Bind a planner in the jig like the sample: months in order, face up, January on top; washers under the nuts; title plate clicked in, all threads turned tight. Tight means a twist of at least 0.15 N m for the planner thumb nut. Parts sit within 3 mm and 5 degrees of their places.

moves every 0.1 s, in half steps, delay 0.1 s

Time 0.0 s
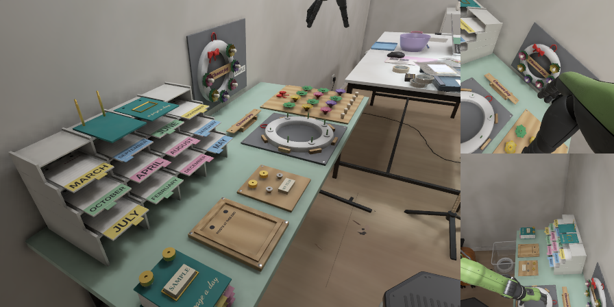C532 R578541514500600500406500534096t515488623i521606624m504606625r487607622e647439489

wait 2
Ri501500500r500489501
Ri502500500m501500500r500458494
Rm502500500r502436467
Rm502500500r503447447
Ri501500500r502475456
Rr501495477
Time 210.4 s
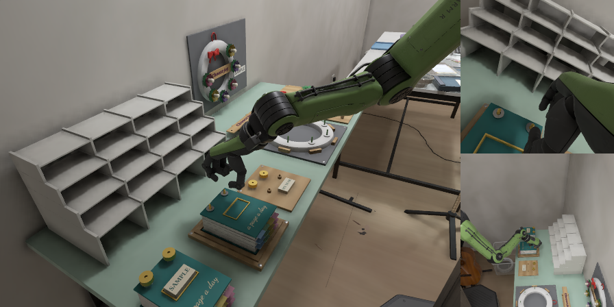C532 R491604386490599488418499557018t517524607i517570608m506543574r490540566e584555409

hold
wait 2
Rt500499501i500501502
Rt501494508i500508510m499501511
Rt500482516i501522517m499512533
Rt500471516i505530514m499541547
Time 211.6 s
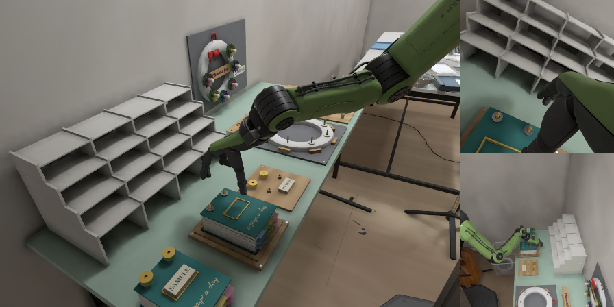C532 R491603386490599488418499557096t516489623i522604625m506604625r490540566e584554409

Ri501501500
hold
hold
R506502506502500499500t500502501i500499500m500498500
R534510530503506498500t500515502i500491501m500490500
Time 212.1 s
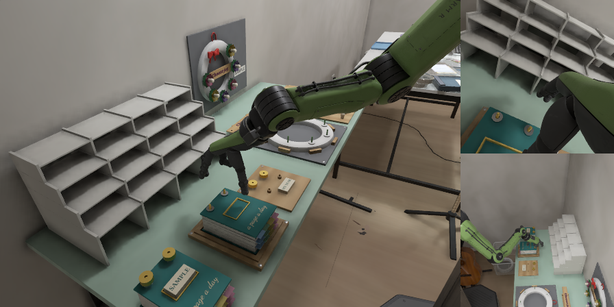C532 R492604387490599489418499558096t515488623i524605625m506606625r490540566e584554410

R565522558504510499500t500517501i500488501m500487500
R575538584506514498500i500486500m500487500
R567552597506514498500t500510499i500488500m500487500
R546558583503510498500t500513500i500488500m500488500
R526556557502506496500t500514500i500487500m500488500
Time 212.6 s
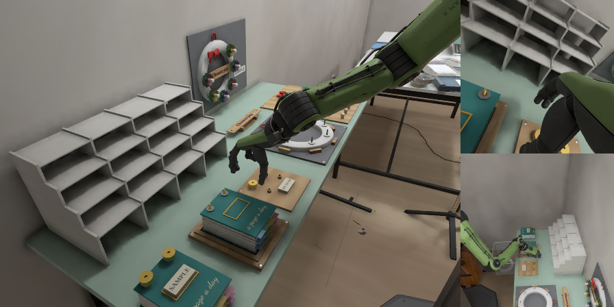C532 R508615407491599494425497566063t515509624i524586625m506586625r490540566e597550426

R511534527t500513500i500488500m500488500
R503512508t500510500i500488500m500488500
Rt500502500i500498500m500498500
Rt501519495i499490498m500491497r500500498
Rt500502500i500497500m500496500r500500501
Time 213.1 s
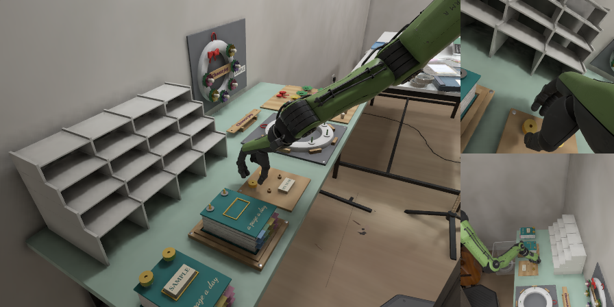C532 R509619411492599494425498567034t515524624i523573625m506574625r490540566e597550426

Rt501516496i499490498m500490498r500500499
Rt499492502i501503501m500502502
Ri500502501m500501501r500500501
Ri501504501r500500501
Rt500496501
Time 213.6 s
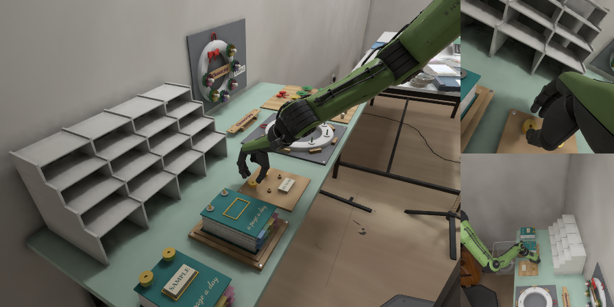C532 R509619411492599494425498567031t515524624i524570625m506570625r490540566e597550426

hold
hold
R502508499
R502518499497500499500
R502522499497500499500
R500520500499498498500
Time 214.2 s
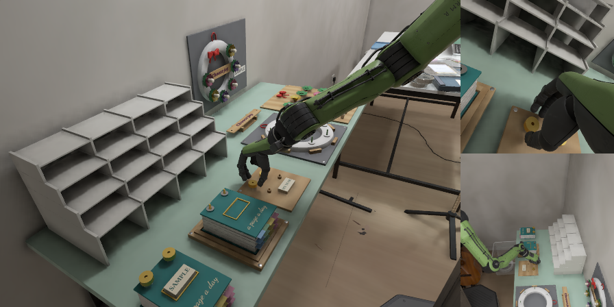C532 R509622411493599493425499567031t515524624i524570625m506570625r490540566e598551425

R500512500
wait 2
Rt500502500i500499500m500499500
Rt500505500i500496500m500495500
hold
Rt500504500i500496500m500495500
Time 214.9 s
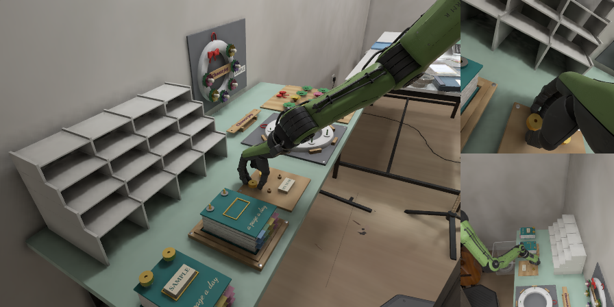C532 R509624411493599492425500566024t515527624i524567625m506566625r490540566e597552424

R500500500t500504500i500496500m500495500
Rt500504500i500496500m500495500
Rt500499500i500496500m501500500
Rt500502499i499500500m500499499
Rt501508498i499498499m500497498r500500499
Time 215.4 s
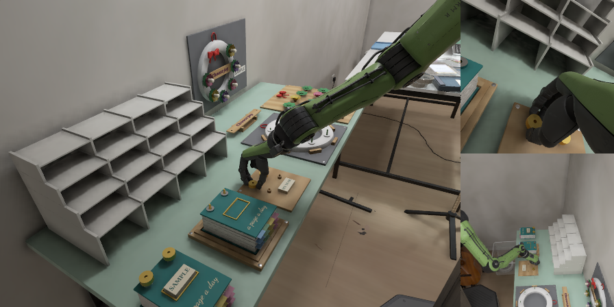C532 R509624411493599492425500566020t515528624i524563626m507563625r490540566e597552424

Rt501514496i499496498m499494497r500500497
Ri499495498m500494498
R497480495501502502500t501511497i499494499r500500497
R489452488502504503500m500494498r500500497
R473428467503498505500
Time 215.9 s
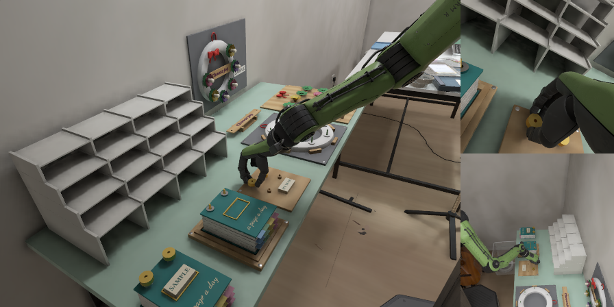C532 R508619410492599493426498567018t515531624i524564625m506563625r490540562e597551425

R456414445505492504500t501511497i499494498m500493498r500500497
R446408430507486503500t501512497i499493498r500501497
R445412424506482501500
R441446415501478497500i499494498m499493497r500501497
R435492406496476493500t501513496r500501498
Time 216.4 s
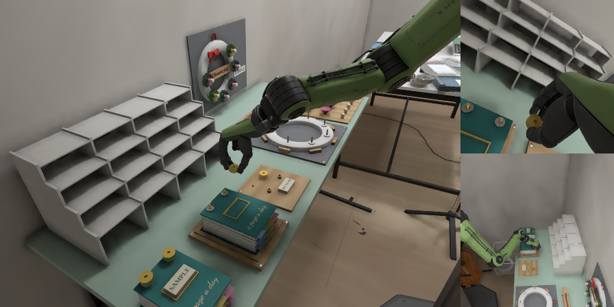C532 R492598388492600495416496554017t515530624i524563625m506562625r490541557e585552415

R442520413494476494500
R456526431495480496500
R478520460497486499500r500501499
R496508486498494501500
R502500499
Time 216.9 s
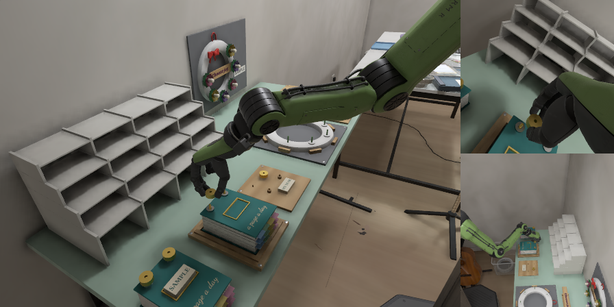C532 R484602376496600491409500542017t515531624i523563625m506562625r490543556e578555400

hold
hold
R498504494498498501500
R495508489498494501500
R496510486501492502500
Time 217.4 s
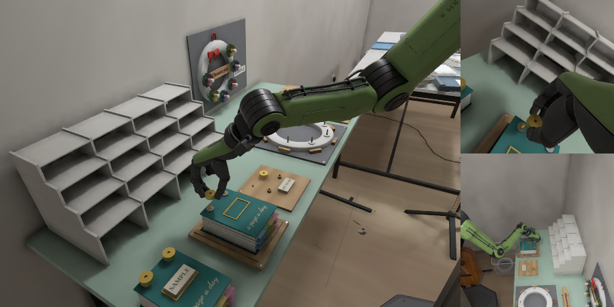C532 R484603374495599491409500541017t515531624i523563625m506562625r490543556e578555399

R495510489501492502500
R497512492
R498512497500498500500
R500512500500498500500
R503516501500498500500
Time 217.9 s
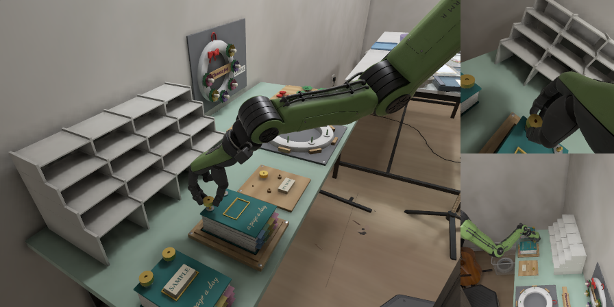C532 R483606373495599490407499536017t515530624i523563625m506562625r490543556e577555397

R500514500
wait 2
Rt500509498i500497499m500497499
Rt500502500i500499500m500499500
Rt500499500i500501500m500501500
Rt500498500i500503500m500502500
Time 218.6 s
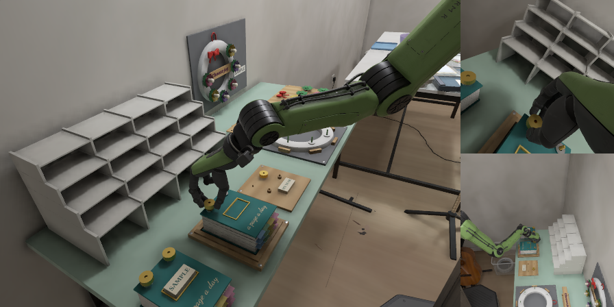C532 R483607373495599490407499536019t515528624i524563625m506562625r490543556e578556397

Rt500497500i500504500m500504500
Rt500496500i500504500m500504500
hold
Ri500502500m500504500r500499504
Ri500502500r500498506
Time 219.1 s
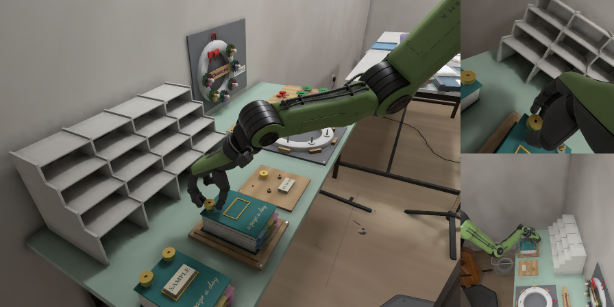C532 R483608373495599490407499536028t515524624i524568625m506567625r490542556e578556397

Rm501503500r500498508
hold
R500498500r500500504
R502494503r500500502
R506480513501506502500
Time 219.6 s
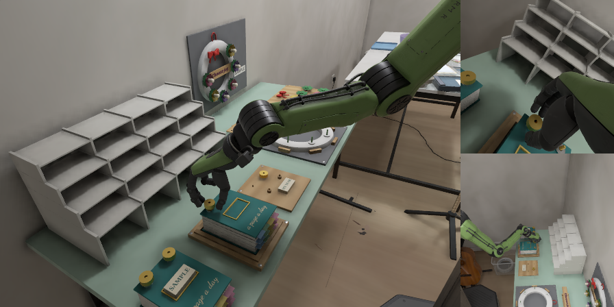C532 R483607373495599491407499537031t515524624i524569625m507570625r490540565e578556397

R512472526501510502500r500500501
R519476540503512501500
R529484555504516502500
R540482574505520504500
R553480587506524506500
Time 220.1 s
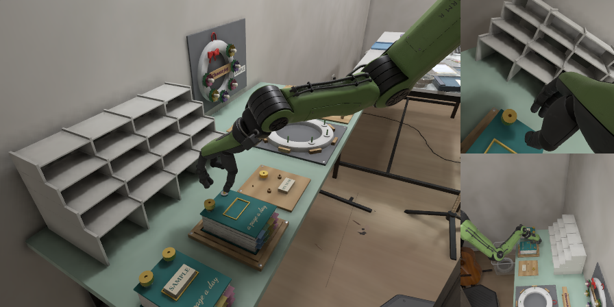C532 R490601386492599494413496548031t515524624i524569625m507570625r490541566e583554410

R565484591506524506500
R570498588503524505500
R567530583499522503500
R563556576497520499500
R563568576496520498500
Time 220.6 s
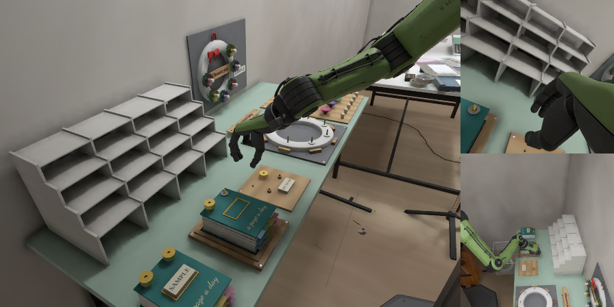C532 R508605410487599498425492566031t515524624i524569625m507570625r490541566e596546432

R557566570496516498500
R541560550495510496500
R524546529496506498500
R512524511
hold
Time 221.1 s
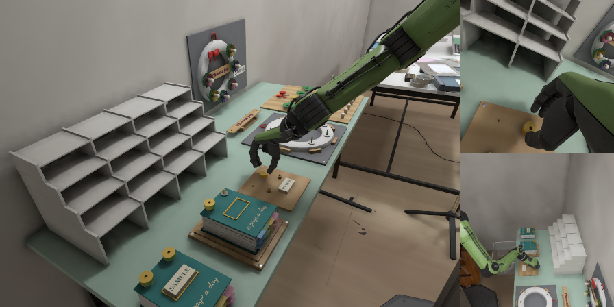C532 R518619422489599495432496573031t515524624i524569625m507570625r490541566e603544436

hold
R500510500501500497500
R500522500499500496500
R499524498
R499518498499498498500
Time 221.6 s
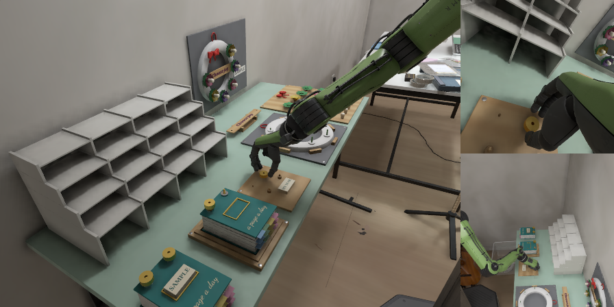C532 R518623421491599495431498573031t515524624i524569625m507570625r490541566e602546433

hold
R501502502500500500500
hold
hold
Rt500504500i500497500m500496500
Rt500505500i500496500
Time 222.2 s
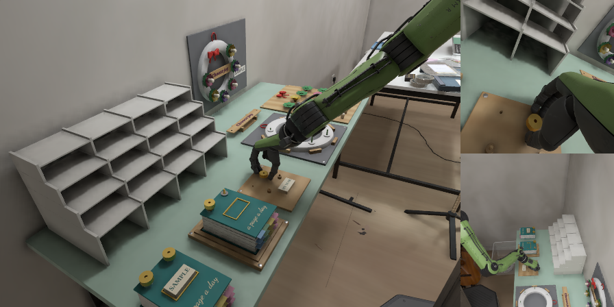C532 R518624422492599495431498572031t515524624i524569625m507570625r490541566e602547433

Rm500496500
Rt500504500i500496500m500496500
Rt500504500i500496500m500496500
Rt500504500m500496500
Rt500503499i499500500m500499500
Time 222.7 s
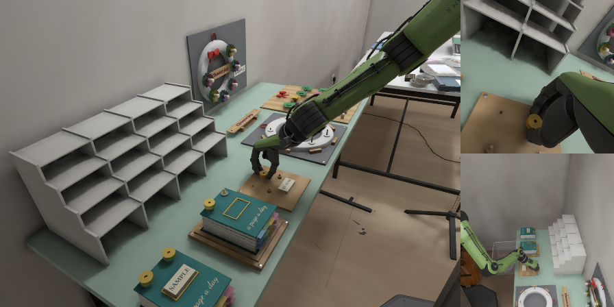C532 R518624422492599495431498572020t515529625i524564625m507564625r490541566e602546433

Rt501508497i499498499m500498498r500500498
Rt501513496i499495499m499495498r500500497
Rt501514496i500494498m499494497
R499496498t501512497i499493498m499493498r500500497
R499480496501502502500t501512497i499493498r500500497
